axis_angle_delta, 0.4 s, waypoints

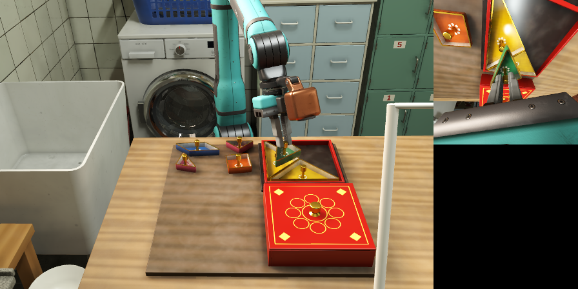R 518 202 113, 32 23 -92, -58 82 0, 12. Camera 1447 227 705, -82 -17 -54, -18 98 -3

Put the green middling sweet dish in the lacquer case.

position: -5.9 4.9 -0.1; rotation: -0.01 0.00 1.00 28.6; gripper: 0.0
